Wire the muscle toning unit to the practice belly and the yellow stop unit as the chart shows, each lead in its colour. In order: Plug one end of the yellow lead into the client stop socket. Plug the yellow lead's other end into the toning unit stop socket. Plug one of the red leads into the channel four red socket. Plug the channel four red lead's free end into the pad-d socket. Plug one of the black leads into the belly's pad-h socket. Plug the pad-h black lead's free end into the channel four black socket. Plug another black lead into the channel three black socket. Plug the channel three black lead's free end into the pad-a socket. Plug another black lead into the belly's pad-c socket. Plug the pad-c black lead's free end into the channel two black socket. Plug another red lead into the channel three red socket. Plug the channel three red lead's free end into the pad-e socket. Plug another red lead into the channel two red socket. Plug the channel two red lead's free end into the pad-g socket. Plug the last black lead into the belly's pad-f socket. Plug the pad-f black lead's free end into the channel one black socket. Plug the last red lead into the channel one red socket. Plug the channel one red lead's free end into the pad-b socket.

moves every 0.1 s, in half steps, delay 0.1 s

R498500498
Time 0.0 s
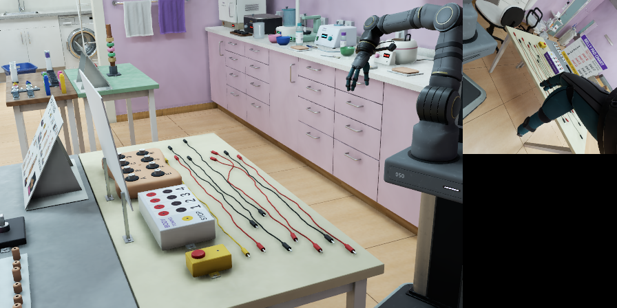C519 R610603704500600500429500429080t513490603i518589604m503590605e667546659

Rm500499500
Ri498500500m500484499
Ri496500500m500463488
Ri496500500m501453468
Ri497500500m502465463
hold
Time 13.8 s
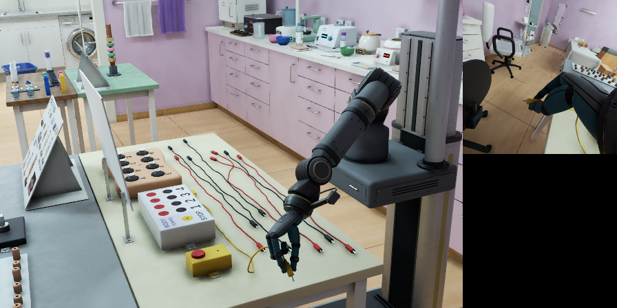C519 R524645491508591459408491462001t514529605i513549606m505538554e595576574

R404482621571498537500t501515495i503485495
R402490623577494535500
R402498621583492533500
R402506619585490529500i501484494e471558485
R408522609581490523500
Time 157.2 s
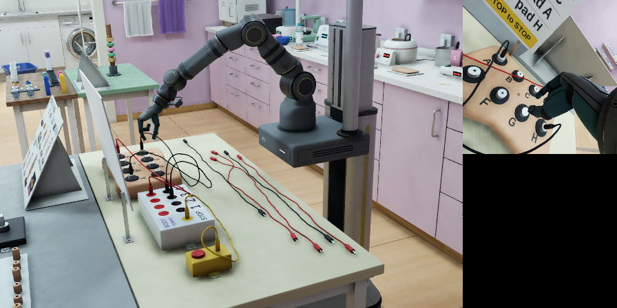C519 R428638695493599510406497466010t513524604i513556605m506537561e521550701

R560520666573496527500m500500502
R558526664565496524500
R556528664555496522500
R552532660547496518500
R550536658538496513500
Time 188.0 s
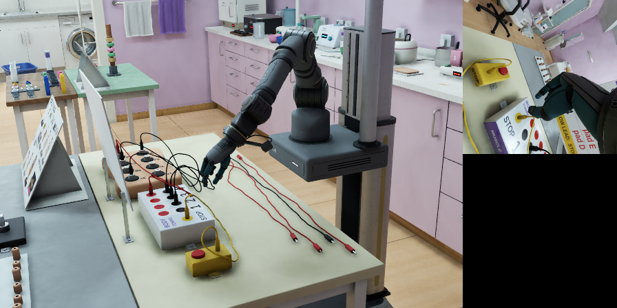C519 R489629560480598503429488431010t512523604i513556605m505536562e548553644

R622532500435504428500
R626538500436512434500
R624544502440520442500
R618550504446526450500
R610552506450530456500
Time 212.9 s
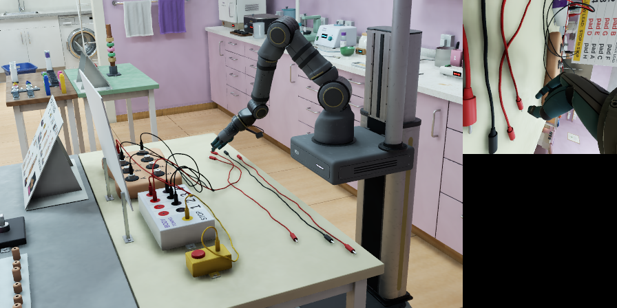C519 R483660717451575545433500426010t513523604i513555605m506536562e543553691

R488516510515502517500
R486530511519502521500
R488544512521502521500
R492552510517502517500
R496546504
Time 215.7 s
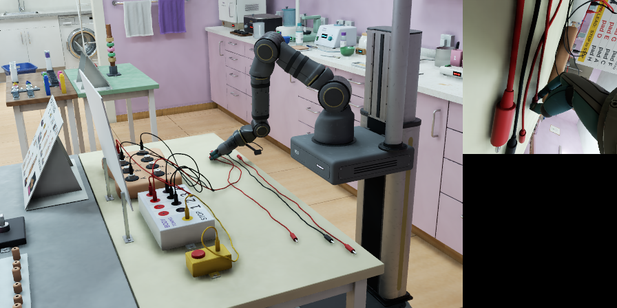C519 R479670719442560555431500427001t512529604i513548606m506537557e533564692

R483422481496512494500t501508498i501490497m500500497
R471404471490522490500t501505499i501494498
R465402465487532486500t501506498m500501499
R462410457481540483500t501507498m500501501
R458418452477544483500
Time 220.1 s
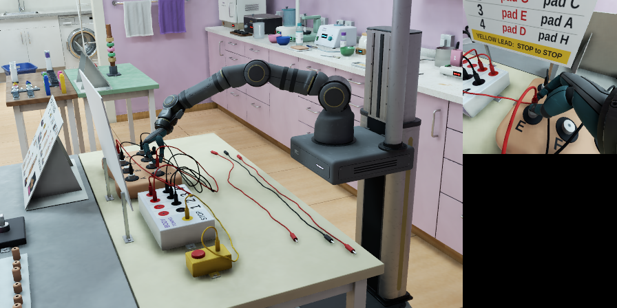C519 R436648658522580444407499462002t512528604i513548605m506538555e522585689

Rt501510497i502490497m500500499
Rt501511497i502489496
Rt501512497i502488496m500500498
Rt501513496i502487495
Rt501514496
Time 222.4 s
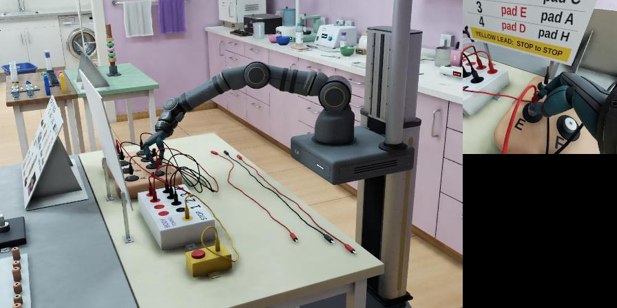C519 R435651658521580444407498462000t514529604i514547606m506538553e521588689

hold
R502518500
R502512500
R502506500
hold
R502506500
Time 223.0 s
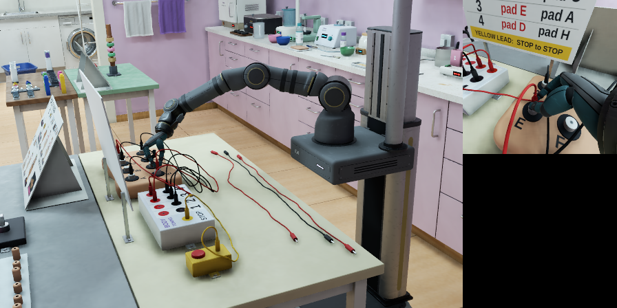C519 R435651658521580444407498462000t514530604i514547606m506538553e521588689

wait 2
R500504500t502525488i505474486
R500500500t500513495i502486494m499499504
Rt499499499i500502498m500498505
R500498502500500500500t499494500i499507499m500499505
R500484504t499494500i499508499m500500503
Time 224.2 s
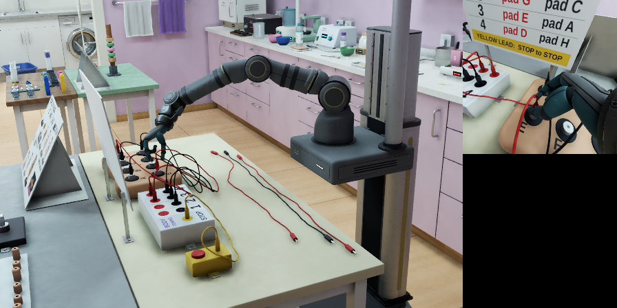C519 R438642654523583450407504464012t512523605i513558605m506536560e525573684

R608460378551512484500
R619474374542514490500i500498500
R628486376530516499500t501500500
R632492379522518509500i500499500
R636500381511520518500
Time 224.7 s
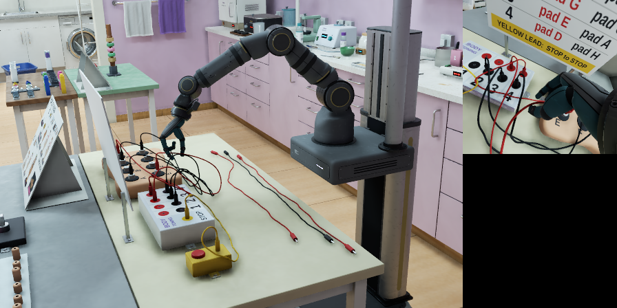C519 R461636631526593474405520476009t512524604i513555606m506536562e544551664

R636504385501520524500
R636512391489518526500
R634516397479516525500
R632522403469512523500
R629526407463508521500
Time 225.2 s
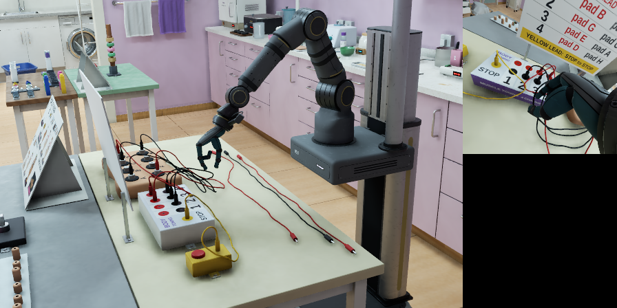C519 R488638608506595468401503490009t513524604i513555606m506536562e564542657

R627532410457502514500
R627536410452496508500
R625544410446490498500
R623552412442484488500
R613562420441478482500
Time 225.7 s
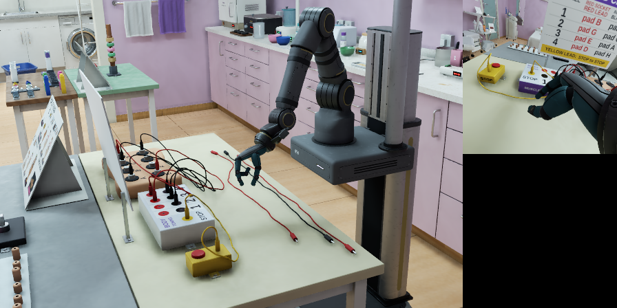C519 R514645588499580440401492491009t513524604i513555606m506536562e562545653

R601570428441476478500
R584578437447476480500e413602423
R570584442455480482500
R548576456470488489500
R529562471
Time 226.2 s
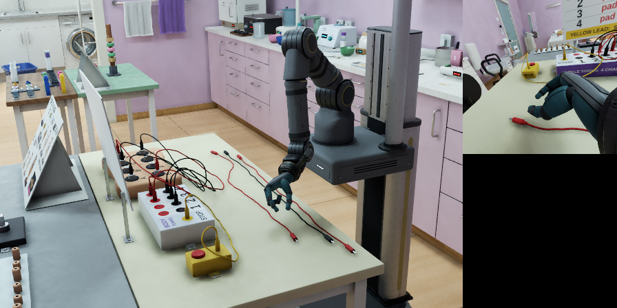C519 R533657575518554418402499478009t513524604i513555606m506536562e549559641

R512538486
hold
hold
R498500500
hold
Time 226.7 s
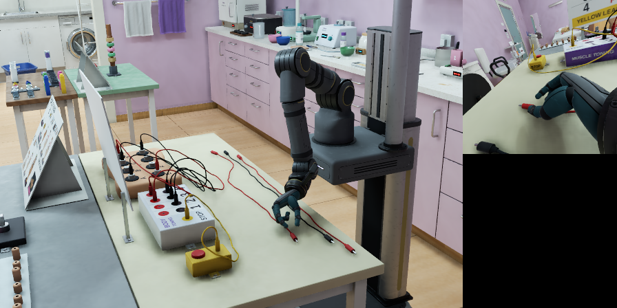C519 R537665571521548415403500476009t513524604i513555606m506536562e545569635

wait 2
R498500496
R500500490498500498500
R503506478492500498500
R505512470488500498500
R503522470488500498500
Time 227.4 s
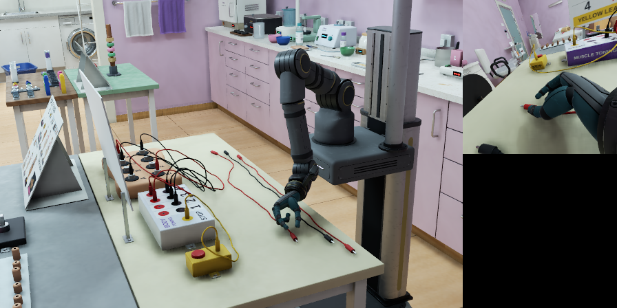C519 R537666567522546414403500476009t513524604i513555606m506536562e544571633

R503530476488500498500
R500528486
R500522494
R498512500
hold
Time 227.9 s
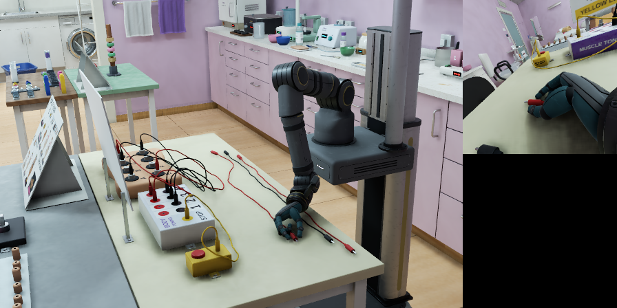C519 R538671564522541411403500476009t513524604i513555606m506536562e543579631

hold
Rt499500500m499501501
R500502502
hold
Rt498500500
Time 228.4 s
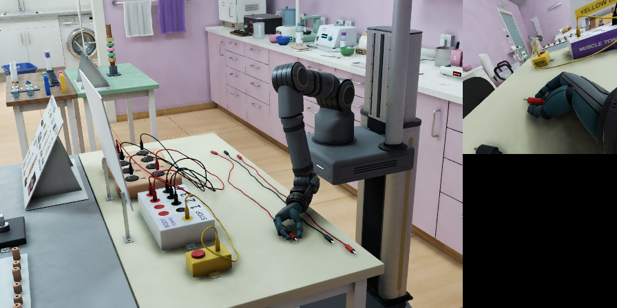C519 R538671564522541411403500476010t514524604i513555605m505537563e542579630

hold
Rt499504500i500495500
hold
Rt499505500i500494500
Rt499505500i500493500
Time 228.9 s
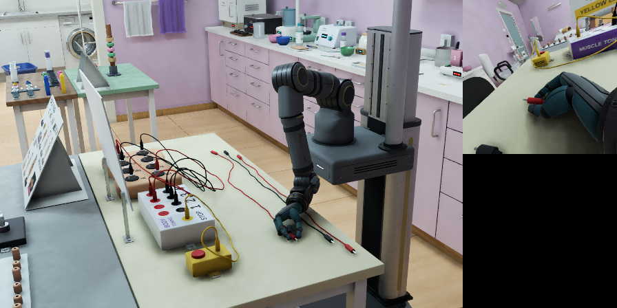C519 R538671564522541411403500476005t514527605i513552606m505537563e542579631

Rt499505500i500493500
Rt499502500i500496499
Rt500507498i502490497m500499499
Rt500513496i502484495m501500497
Rt500517495i503482494
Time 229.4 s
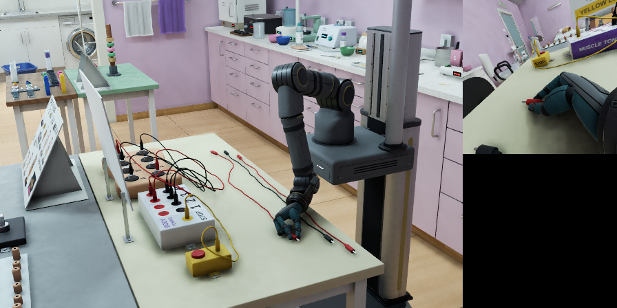C519 R538671564522541411403500476001t514528605i513547606m505537562e542579631

Rm500500497
Rm500500497
hold
R498492500
R496476502m500500497
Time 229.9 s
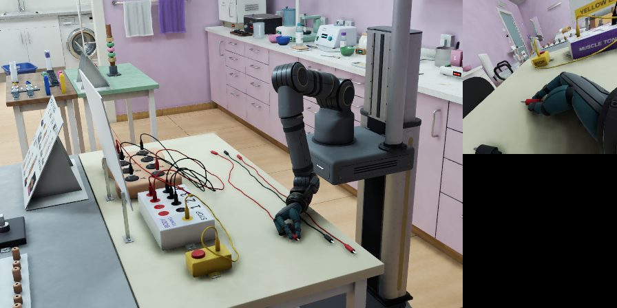C519 R538671564522541411403500476001t514528606i516546607m505537558e542579631

R486446505504498504500
R468410513510494510500t501514496i499487495
R445384520519490521500t502511497i499491497m500500498
R421372529533488533500
R401374534542486544500m500501500
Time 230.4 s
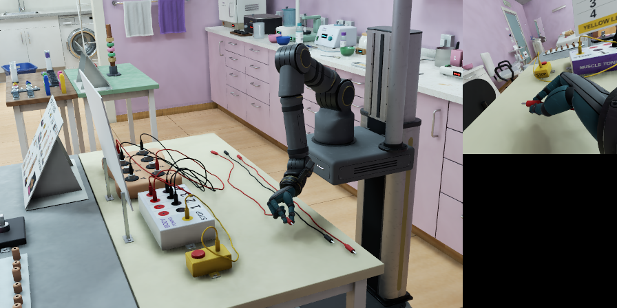C519 R532657566522548415404495472002t510526606i514545606m505537554e545567637

R389384538550486548500m500500501
R376398542556488548500
R366410543560490548500
R354420543564490546500t502514496i501491497
R348430543568492544500t502516496i501490497m500500499
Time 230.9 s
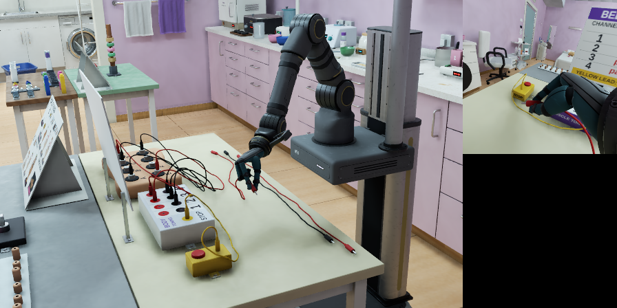C519 R505634575505583444413476456002t510526606i514545606m505537555e559546654

R344440540573494541500t502517495i501488496
R347452539577494539500t503518495i502487495m500501498
R349462535579496535500t503519494i503485494
R353474529579496533500
R363484521577496531500
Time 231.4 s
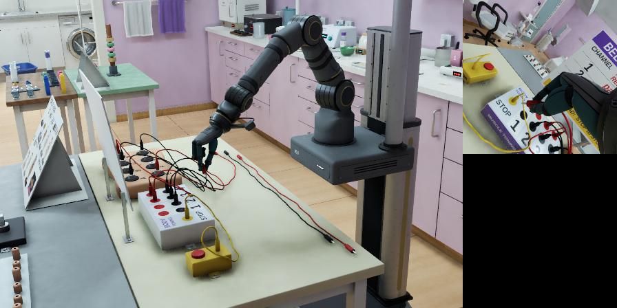C519 R473625584481598494422481440001t509528605i515545606m505538553e553549651

R377494516573494527500
R394504510563494520500i501484494
R408516507552496514500
R428534503538498509500
R450554500
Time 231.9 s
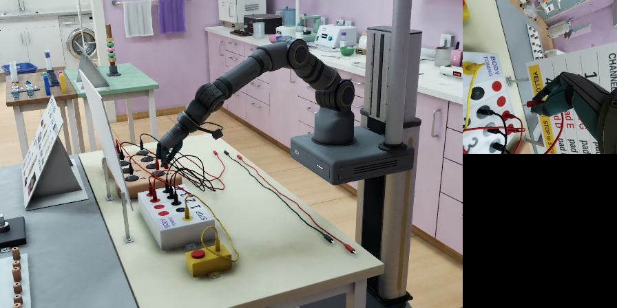C519 R450626588467588534426498433001t508528605i514545606m505538553e542566641

R472576499t506518495
R488594500502498502500t506516495i502486495
R496594500t506512497i501490497
R500578500t506512497i501492497m500499501
R500550500t505512497
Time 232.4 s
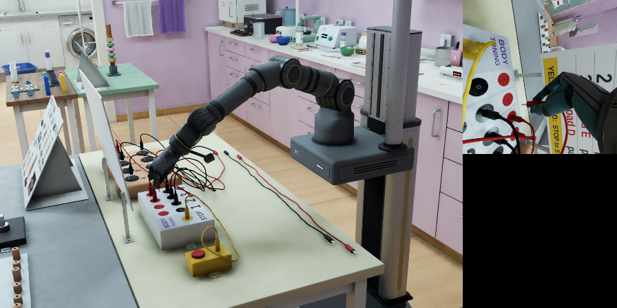C519 R447642587466586538426500432002t510527606i514545606m505538553e538576636

R500526502m500499502
R500510502t502513497
hold
hold
hold
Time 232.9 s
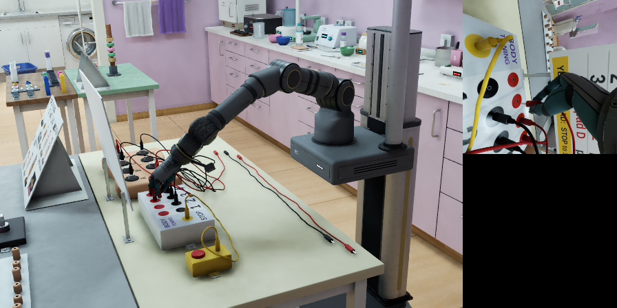C519 R447646587466586537426500432002t510526606i514544606m505537555e538578636

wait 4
R500498502
hold
hold
R502502502492500510500e510486496
R502506502485500517500
R504510502485500515500
R502510502
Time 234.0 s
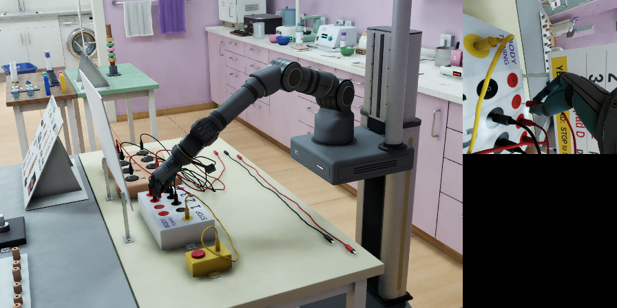C519 R447646587461586533427493432002t510526606i514544606m505537555e541575634

R500512502
R500514502t502514496i501493498
R496512502
R494510504
R494508504
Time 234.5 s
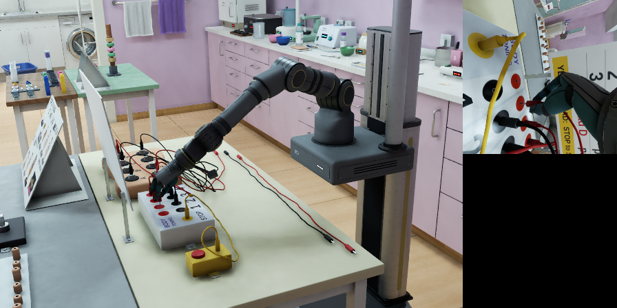C519 R447649587459586531427490433001t509527606i514546606m505537555e541577633

R498508502
hold
hold
R500502502
hold
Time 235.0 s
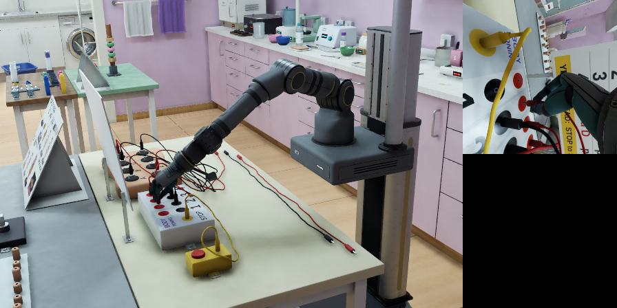C519 R446650587459586531427490433001t509528605i514546606m505537555e541577633

hold
R500500502
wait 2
R500504502498500502500t502515496i502486495
R500508502t503518494i503483493m500500499
R500510502496500504500i503482493m500501499
R500510504496500504500t504521493i504480492m500501498
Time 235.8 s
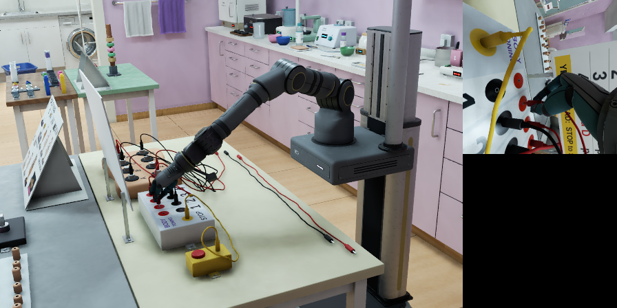C519 R446651587458586531427488433001t508528605i513546606m505537555e542578632

R500510504t505523491i504477489
R500510504498500502500t506525490i504474487
R500510504498500502500t507527488i505472485
R500508504t508530486i505470483
R502512506496502504500t509531486i505469483
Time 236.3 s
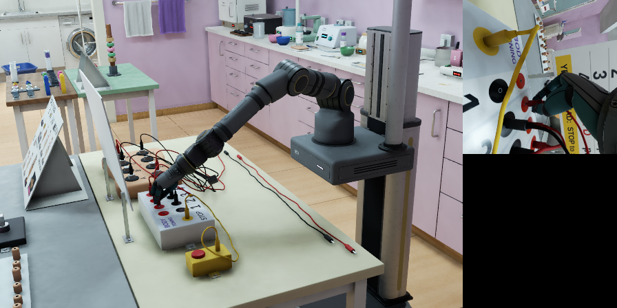C519 R446652587456585528427485433000t506530604i515545606m505538553e544578630

R502518506494502506500
R504522508494500508500
R502524506494500508500
R504522504496500506500
R504524504
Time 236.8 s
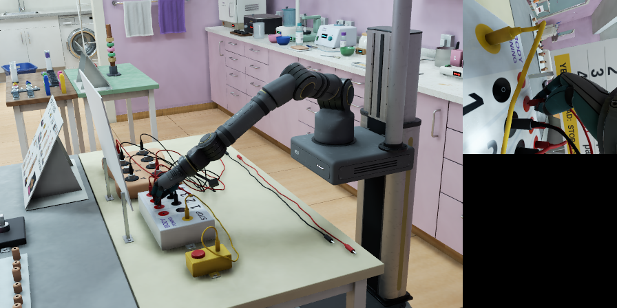C519 R446653588452584525428478434000t504535603i514544606m505539552e549582624

hold
R502522504
R502518504504500494500
R500510502506500492500
R500508500
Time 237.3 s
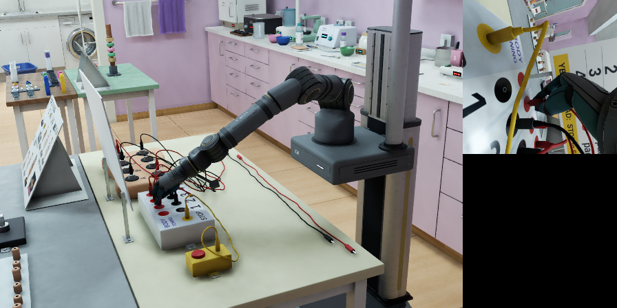C519 R446653588451584525428477434000t503535603i514544606m505539551e549581625

hold
hold
R504508502
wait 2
R502502502t512522490i505474486
R502498502t510510496i502488494m500499503
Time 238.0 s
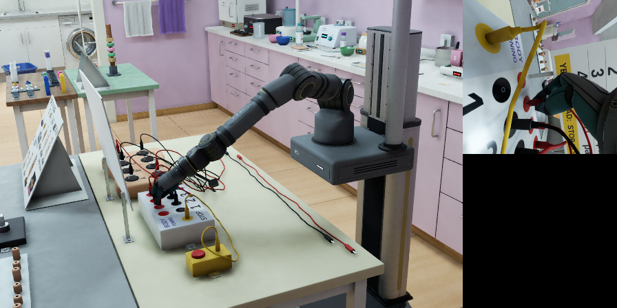C519 R446653588453584526428480434000t504535603i514544606m505539552e547580626

R500498502500500500500t508495501i499507500m500499506
R502498502t507490502i498511500m500499506
Rt508489501i498511499m500499506
Rt508491501i499508499m500500505
Rt505496500i500503500m500500504
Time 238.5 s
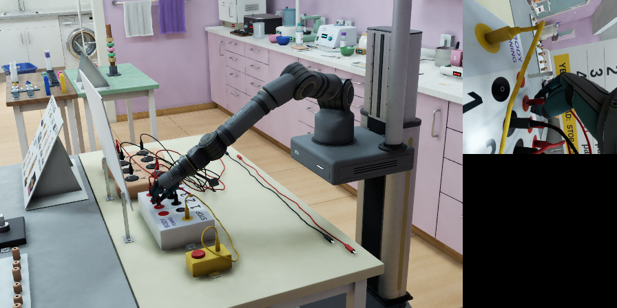C519 R446653588452584526428480434008t512524604i513554605m506537559e548580626

R500500502500502498500t501500500i500500501
R500492502506502490500t498502500
R500478502515500483500
R500462500521500477500m500499501
R502458500521498475500
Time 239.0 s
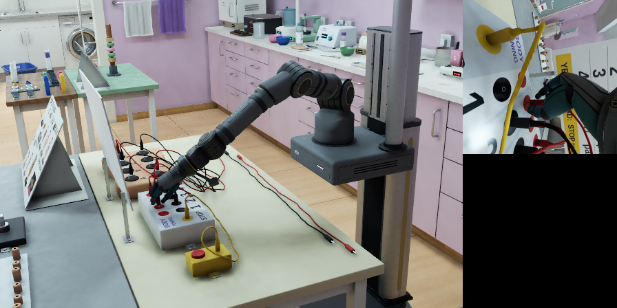C519 R446651588457585531426487433010t513524605i513555606m506537562e541577633

R502468500515500481500
hold
hold
hold
hold
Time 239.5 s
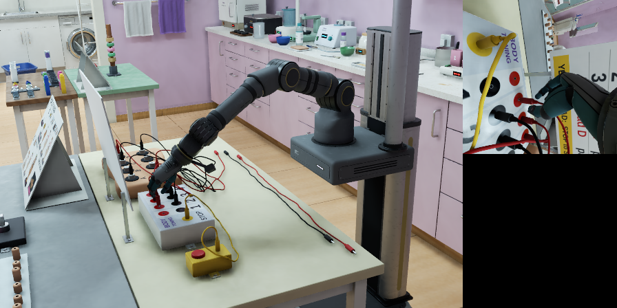C519 R447647588466586538426500433009t513524604i513555606m506536562e537577637

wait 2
R500500504t500505500i500493500
R498500504
Rt500505500i501492500
Rt500505500i501492499
Rt500504500i501493499
R500502502t500501500i501497499
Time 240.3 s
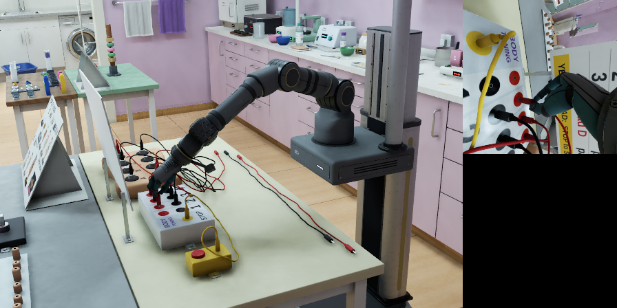C519 R447647588466586538426500433000t513529605i513546606m506536562e537577637

R500506502t500505498i501494498m500500499
R502510502498500502500t501509496i502490496m500500497
R502516502498500504500t501514496i502487495
R502520502496500504500m500500497
R502526504496500504500t501515496i502488495m500500497
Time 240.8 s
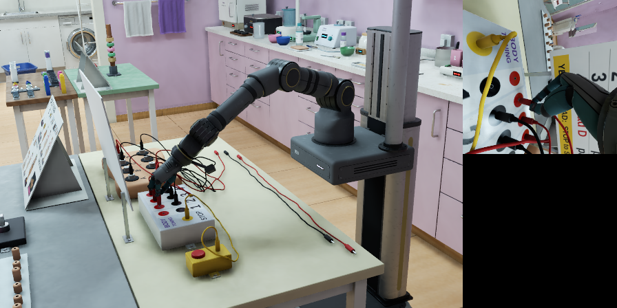C519 R447647588464586536426498433000t512528605i514542605m506536560e538577636

R502530506496500504500i502489496
R500532506t503510497i502491496m500500497
hold
R498524506
R500514508
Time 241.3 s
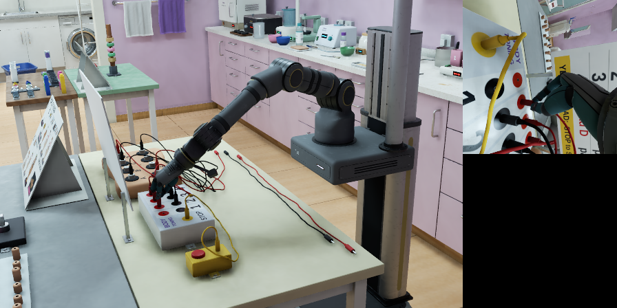C519 R447649588461586534426494433000t511530605i514543605m506536556e539577635

hold
hold
hold
R500506506t502509498i500493498m500501501
R500500504500500500500t502503499i499500499m500500503
R500498504t502496500i499509500m500500505
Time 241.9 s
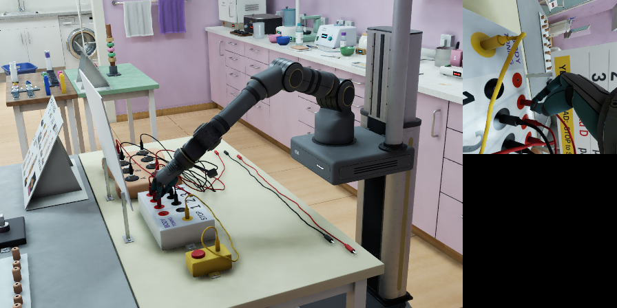C519 R447649588462586534426494433000t511530605i514544606m506537557e539576635

R500496502t502494500i499511500m500500505
R502482502t501493500i499511499m500500504
R506462504t500496500i499509499
R509432530496500498500i500503500e509440536
R512412562492500496500i500499500
